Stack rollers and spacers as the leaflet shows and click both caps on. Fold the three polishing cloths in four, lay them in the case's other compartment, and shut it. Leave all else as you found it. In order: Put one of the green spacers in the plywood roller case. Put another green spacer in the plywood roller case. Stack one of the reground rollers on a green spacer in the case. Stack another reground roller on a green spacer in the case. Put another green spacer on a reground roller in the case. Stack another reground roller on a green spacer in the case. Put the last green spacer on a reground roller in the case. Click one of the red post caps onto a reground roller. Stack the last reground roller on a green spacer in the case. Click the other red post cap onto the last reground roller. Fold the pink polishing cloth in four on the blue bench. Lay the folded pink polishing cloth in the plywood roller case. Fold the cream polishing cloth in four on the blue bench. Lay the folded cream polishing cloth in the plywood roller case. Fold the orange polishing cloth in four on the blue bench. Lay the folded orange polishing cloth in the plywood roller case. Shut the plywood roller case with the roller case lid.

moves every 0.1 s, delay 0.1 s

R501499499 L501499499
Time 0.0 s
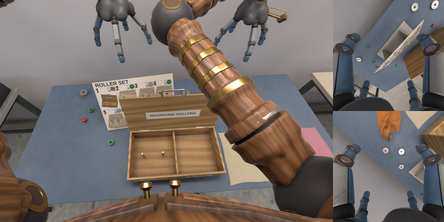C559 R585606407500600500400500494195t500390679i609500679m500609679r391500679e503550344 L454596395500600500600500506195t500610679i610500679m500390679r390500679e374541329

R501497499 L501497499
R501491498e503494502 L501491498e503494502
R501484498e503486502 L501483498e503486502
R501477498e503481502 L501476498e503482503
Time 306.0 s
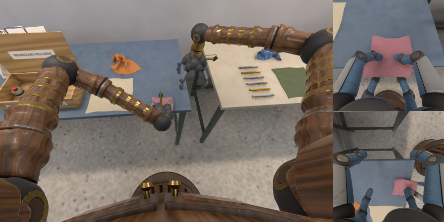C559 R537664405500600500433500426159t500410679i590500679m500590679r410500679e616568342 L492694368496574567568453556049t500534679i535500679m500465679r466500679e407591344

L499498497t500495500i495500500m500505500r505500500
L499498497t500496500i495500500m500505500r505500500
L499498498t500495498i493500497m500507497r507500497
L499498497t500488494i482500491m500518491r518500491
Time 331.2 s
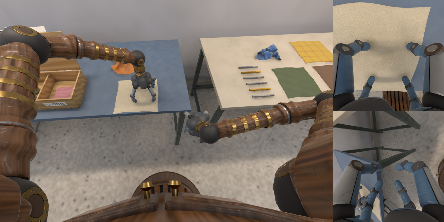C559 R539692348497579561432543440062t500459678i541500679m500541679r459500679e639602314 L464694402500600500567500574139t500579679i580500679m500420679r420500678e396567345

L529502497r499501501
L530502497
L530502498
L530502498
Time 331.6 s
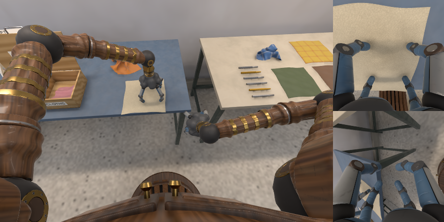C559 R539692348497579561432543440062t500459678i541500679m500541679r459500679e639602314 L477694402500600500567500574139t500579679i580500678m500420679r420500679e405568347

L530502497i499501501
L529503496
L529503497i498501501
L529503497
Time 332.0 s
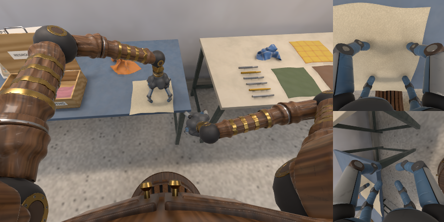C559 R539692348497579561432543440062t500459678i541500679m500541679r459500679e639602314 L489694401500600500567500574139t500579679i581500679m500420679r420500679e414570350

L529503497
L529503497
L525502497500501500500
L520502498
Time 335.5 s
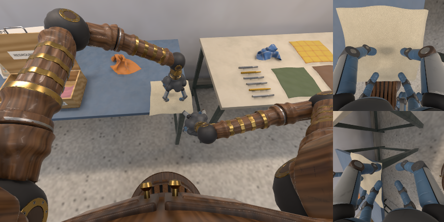C559 R538694351496577564432545442062t500459678i541500679m500541679r459500679e637605314 L510684393499599514567490574093t500557679i557500679m500444679r443500679e428559352

R498502504501500500500 L480497480507500500500t500489500i488500500m500512500r512500500
R497502503501500500500 L480498479507500501500t500494498i491500497m500509498r508500498
R497502503501500500500 L480498480507500501500t500486495i480500493m500520493r520500494
R498501504 L480498480507500501500t500499500i499500500m500501500r501500500
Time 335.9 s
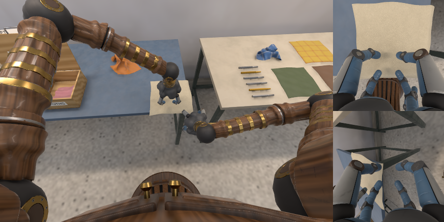C559 R537696353496576565432546443062t500459678i541500679m500541679r459500679e636606315 L502683385499597525567482572066t500543679i543500679m500457679r457500679e421551350

R498501504501500500500 L480497480507500501500t500495499i493500499m500507499r507500499
R497501504 L479497480507500501500t500506502i508500503m500492503r493500503
R497501504 L480498479507500501500t500503501m500495502e491498498
R498500504 L482500479507500501500e491501498
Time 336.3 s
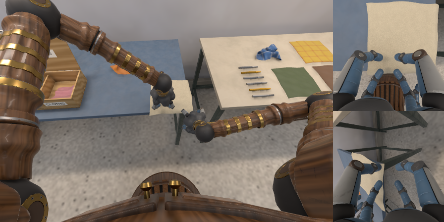C559 R536696355496575566432546443062t500459678i541500679m500541679r459500679e635606315 L493682377498593536567474569053t500537677i536500677m500465677r464500677e414549349

R498500504 L484503479508500501500e492509499
R498500505 L486506479508500501500e496513501
R498500505 L488508479509500501500e500519502
R498501504501500500500 L490512478509500501500e502523503
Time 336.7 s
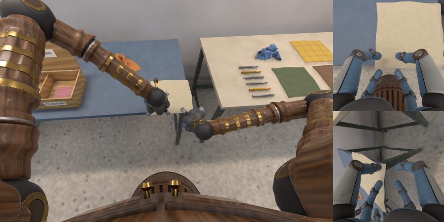C559 R536697358496575566432546443062t500459678i541500679m500541679r459500679e635606316 L486683368498588547567467566062t500541679i541500678m500459679r459500679e411551348

R498500504 L491513478509500501500e505527503
R498499505 L492513480510500501500e507529504
R498501505 L493516480510500501500e510534502
R498501504 L495518485508500500500e509532501
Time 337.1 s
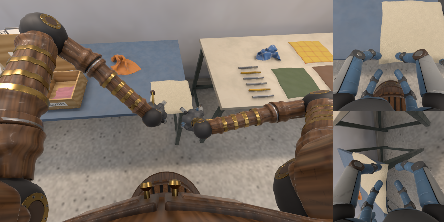C559 R535698360496575566432547443062t500459678i541500679m500541679r459500679e634607317 L482689360497581559568458561062t500541679i541500678m500459679r459500679e413563350

R498500504 L497521493507500500500e511528501
R498500504 L498519501505499501500e508521501
R498499504 L499511508
R499500502501500500500 L498507510
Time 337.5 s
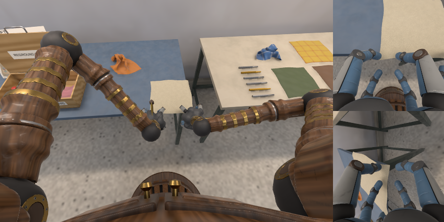C559 R535698363496575566432547443062t500459678i541500679m500541679r459500679e634606318 L481696357497574567568453556062t500541679i541500678m500459679r459500679e417575350

R499499501 L498504508
R499499500 L498501505
L499500502
hold
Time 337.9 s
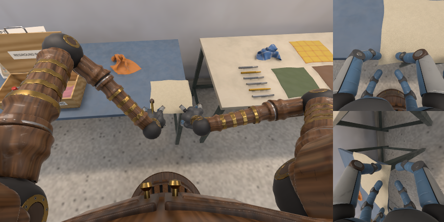C559 R535698364496574567432547444062t500459678i541500679m500541679r459500679e633606318 L480698361496574567568453556062t500541679i541500678m500459679r459500679e416575350

hold
hold
L499499499
hold
hold
R498499499 L499500499
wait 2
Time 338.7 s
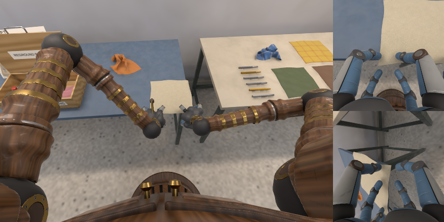C559 R534698364496574567432547444062t500459678i541500679m500541679r459500679e633606318 L480699361496574567568453556062t500541679i541500678m500459679r459500679e416575350

R499499501 L499499500
R499499506 L498498506500501500500
R500499512 L498497513
R500499513 L498497514
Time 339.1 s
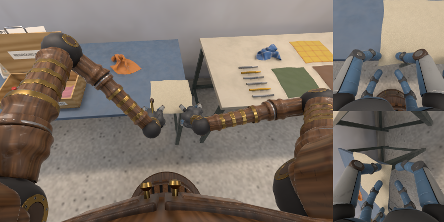C559 R534698365496574567432547444062t500459678i541500679m500541679r459500679e633606319 L480698363496574567568453556062t500541679i541500678m500459679r459500679e416575350

R499498510 L498497511500500499500e498492500
R499498507 L499498507
R499499504t500502501i498500500m500498500r502500500 L500498504t500498500i498500500m500502500r502500500
R499498501t500502500i496500499m500495499r505500499 L499498501m500503499r503500499
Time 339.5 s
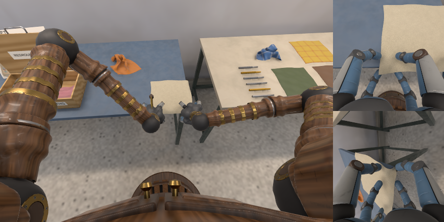C559 R534698370496574567432547444062t500459678i541500679m500541679r459500679e632605320 L480698368497574567568452556062t500541679i541500678m500459679r459500679e415572350

R499497499t500507498i489500496m500488496r512500496 L499497499t500494498i491500497m500511496r510500497
R499497497t500504500i496500500m500497500r503500500 L499497498t500497500i497500500m500504500r503500500
R499497497t500504499i496500499m500496499r504500499 L499497498t500497501i497500501m500499501r502500501
R500497498t500499501i503500502m500502502r498500502 L500497498t500498501i499500502m500495502r501500502
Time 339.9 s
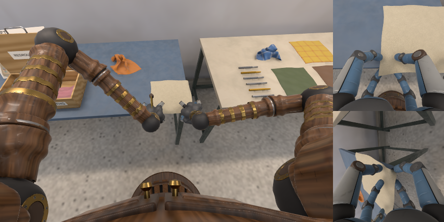C559 R534697370496574567432547444048t500465678i533500677m500533677r467500677e632604320 L480697368497574567568452556051t500536677i536500677m500465677r466500677e414571350

R500497498t500503500i498500501m500497501r503500501 L500497497t500496501i497500501r503500501
R500496497t500503501 L499496497t500495500i495500500r504500500
R499496497i496500500m500496500r504500500 L499496497t500495500i495500500r505500500
R499497498t500504500i496500500m500495500r505500500 Lt500495500i495500500r505500500
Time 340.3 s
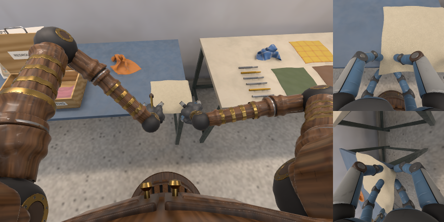C559 R534696370496574567432547444046t500467678i534500679m500532679r468500679e633604320 L480696367497574567568452556052t500533679i534500679m500461679r467500679e414570350

R499497498t500505500i496500500m500495500r505500500 L500497498t500495500i495500500r505500500
R500497497t500505500i496500500m500495500r505500500 L500497498t500495500i495500500r505500500
R500496497t500505500i496500500m500495500r505500500 L499497497t500495500i495500500r505500500
R499496498t500505500i496500500m500495500r505500500 L499497498t500496500i495500500r505500500
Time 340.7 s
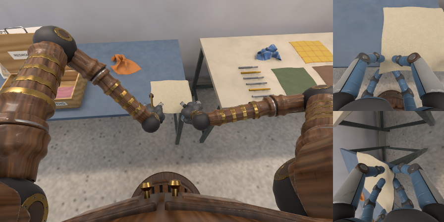C559 R534695369496574567432547444035t500472679i529500679m500527679r473500679e633603320 L480695367497574567568452556046t500526679i528500679m500461679r472500679e414570350

R499497499t500505500i496500500m500495500r505500500 L499497499t500497499i496500498m500505499r504500498
R499497500t500505500i495500500m500495500r505500500 L499497500t500492496i488500494m500514495r512500494
R499497500t500505500i495500500m500495500r505500500 L499497500t500495500i495500500m500504500r505500500
R499497500t500505500i495500500m500495500r505500500 L499497500t500498501i499500502m500506501r501500502
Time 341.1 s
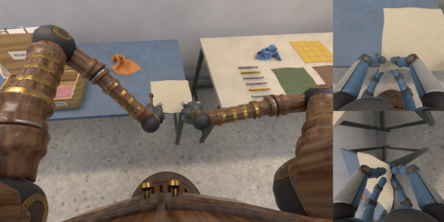C559 R534694369496574567432547444024t500478679i525500679m500522679r479500679e633603320 L480694367497574567568452556036t500521678i521500677m500465678r479500677e414569350

R499497501i495500500 L499497500t500499502i501500503m500506503r499500503
Ri495500500 L499498500i498500501m500510501r502500501
Rt500503498i495500497m500494497r506500497 Lm500512500
Rt500503500i498500500m500497500r503500500 Lt500497499i495500498m500504498r505500498
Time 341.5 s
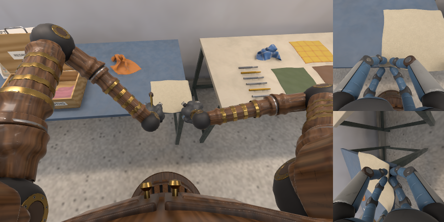C559 R534693369496574567432547444014t500483679i519500679m500517679r483500679e633602320 L480693367497574567568452556024t500517679i519500679m500473679r481500679e413568350

Rt500504500i496500500m500495500r505500500 Lt500491495i487500493m500510493r513500493
Ri498500502 Lt500496500i495500500m500504500r505500500
Rt500505500i496500500m500494500r505500500 Li499500502m500501502r502500502
Rt500505500i494500500m499493500r506500500 Lt500498502i500500503r496501502
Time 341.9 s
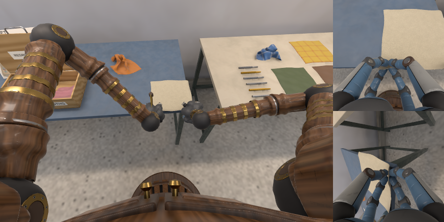C559 R534693369496574567432547444008t500486679i516500679m501514680r487500680e633602320 L480693367497574567568452556010t500513677i511500676m500483676r487499677e413568350

Rt500506499i493500499m499493499r507501499 Lt500495500i496500501m500503501
Rt500508498i492499498m499490499r509501500 Lt500494500i495500500m500504501
Rt500509498i496499498m499491498r511501498 Lt500493499i493500499m500505500
Rt500510499m499494497 Lt500492499i491500500m500507499
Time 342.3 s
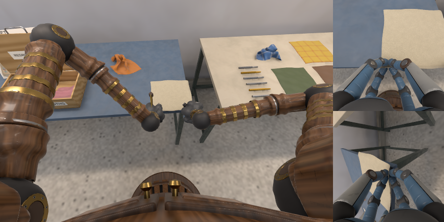C559 R534693369496574567432547444005t500488681i514502681m501512683r488499682e633602320 L480693367497574567568452556009t500511680i512500680m500483680r484499679e413568350

Rt500509495i488498494m499486494r514501494 Lt500491499m500508498
Rt500516490i476497488m498473487r525501487 Lt500490498i489501497m501506497r503501498
Rt500522484i467497480m498462479r535500479 Lt500486491i479501490m501516491r515501493
Rt500524484i466497478m498462477r538501477 Lt500478486i468501482m501526484r524501486
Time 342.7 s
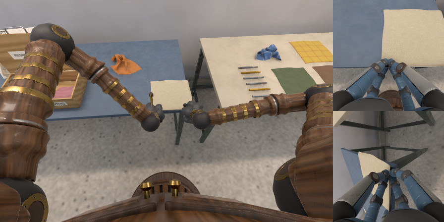C559 R534693369496574567432547444001t500489682i514503681m502511684r490499684e633602320 L480693367497574567568452556005t500509683i511499684m499485681r483499679e413568350

Rm498463477 Lt500478485i466502480m502527483r525501485
L499499499t500483490i476502487m503518489r516501491
Rr537501477 Lt500486492i480502490m503515492r512501494
hold
hold
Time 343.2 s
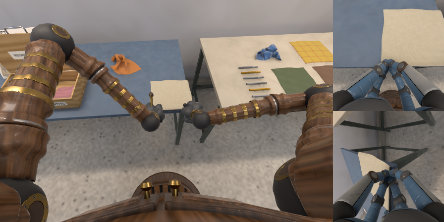C559 R534693369496574567432547444000t500489681i514502681m502509683r491499683e633602320 L480693367497574567568452556003t500509682i509498683m497486680r486499678e413568350

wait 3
R499498499 L499499499
R499496498499500499500 L499497498499500500500
R500494497498500499500 L500494497498500500500
R500492496497500500500 L500492496497500500500
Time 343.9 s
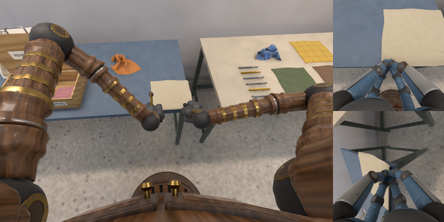C559 R534692369497575566432547443000t500489681i513502681m502509683r491499683e633602321 L480692367497575566568453557003t500509682i509499683m497486680r486499678e413568350

R500490496496501500500 L500490495496500500500e498486500
R500486495495501499500e498494503 L500486494495500500500e497481499
R500484494494500499500e502486505 L500484493495500500500
R501484492494500500500e502481506 L500484492494500500500e486488496
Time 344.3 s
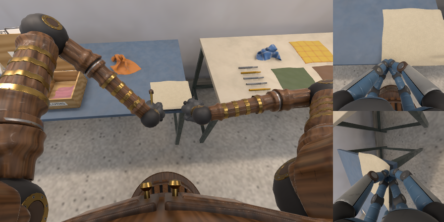C559 R535687367498579561432543441000t500489681i513502681m502509683r491499683e634598321 L480687364497579561568457559003t500509682i509499683m497487680r486499678e412561349

R501484492494500499500e502482505 L501485492494500499500e479496493
R500486491494500499500e501486504 L500486491494500499500t500484492i478501489m503517491r514501493e484495495
R500486490495500499500 L500486490495500500500t500482490i475501487m503519489r516501491
R501487489495500500500 L501487488495500500500t500485492i480501490m503515492r512501494
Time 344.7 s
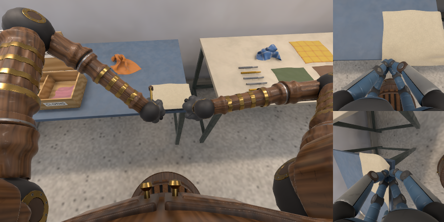C559 R535681363498584554432538437000t500489681i513502681m502509683r491499683e636591323 L481681361497584554568462563003t500509682i508499683m497487680r486499679e406557347

R501488487495500500500 L502488487495500500500
R501488487495500499500 L501488487495500500500
R500488486495500499500 L500488487495500499500
R500488486495500500500 L500489486495500499500r512501493
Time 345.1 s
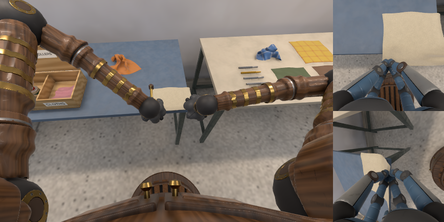C559 R536676358498588547433534434000t500489681i513502681m502509683r491499683e636586323 L481676355498588547568467565003t500509682i509499683m497487680r486499679e404552347

R501488486495500500500 L501489486495500500500
R501489486495500499500 L501489486495500500500e501486498
R501489487495500499500 L501489486495499500500
R500490488495500500500 L501490488496500500500
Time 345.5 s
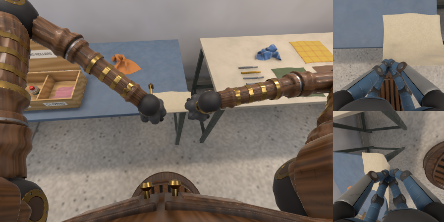C559 R536671352498591541433529432000t500489681i513502681m502509683r491499683e638582323 L482671349498591541568471568003t500509682i509499683m497487680r486499678e403547346

R500492490496500500500 L500492490496500500500
R500494493 L500494492
R500495495498500499500 L500495495498500499500
R499497496 L499497497
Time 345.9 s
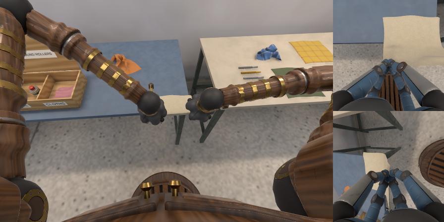C559 R537668348498593536433526431000t500489681i513502681m502509683r491499683e639579323 L483668345498593536567474569003t500509682i509499683m497487680r486499678e403543345

hold
L499500499
hold
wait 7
R500498502499500500500 L499498502499500500500
